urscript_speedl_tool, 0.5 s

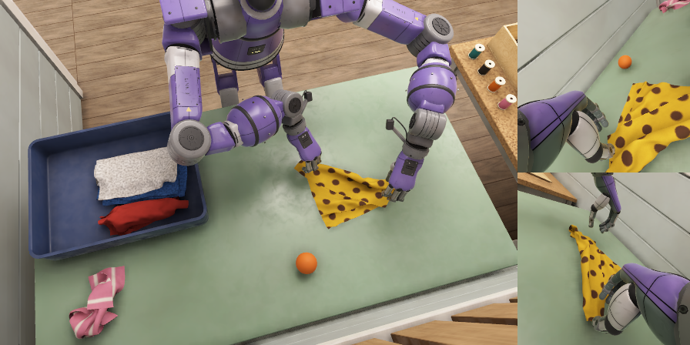R 155 986 440, 0 100 0, 60 0 -80, 31, tips 15 24 124, 21 69 125, 4 70 125, -12 70 122. L 384 952 336, 0 100 0, 28 0 96, 31, tips 15 -24 124, 21 -69 125, 4 -70 125, -12 -70 122. Base. Camera 1040, 1 93 37, 100 -1 0

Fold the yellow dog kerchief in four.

speedl(in_tool([0.000, 0.003, -0.011, 0.00, 0.00, 0.03]), a=5) # right
rq_move(173) # right
set_thumb([0.000, 0.000, 0.000]) # right
set_index([0.000, 0.000, 0.000]) # right
set_middle([0.000, 0.000, 0.000]) # right
set_ring([0.000, 0.000, 0.000]) # right
speedl(in_tool([0.073, -0.081, -0.007, 0.01, 0.00, 0.63]), a=5) # left
rq_move(174) # left
set_thumb([0.000, 0.000, 0.000]) # left
set_index([0.000, 0.000, 0.000]) # left
set_middle([0.000, 0.000, 0.000]) # left
set_ring([0.000, 0.000, 0.000]) # left
set_base([0.000, 0.000, 0.000])
